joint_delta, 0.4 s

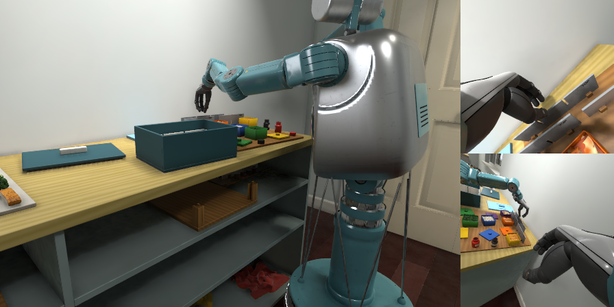R joints -3 147 -22 94 31 57 100, 499 -372 1042, -5 32 -95, 81 57 15, 48, tips 15 15 124, 21 78 126, 4 78 125. L joints 88 2 -52 48 34 -69 29, 746 57 897, 6 -1 -100, -99 14 -6, 14, tips 15 -32 125, 23 -61 125, 6 -61 125. Torso joints 197. Base. Camera -266 1022 1068, 63 -73 -27, -75 -66 2

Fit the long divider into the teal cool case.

R499500500500500500500501t500499500i500500500m500500500 L486500497498493514502501t500500499i500500500m500500499 B500500500
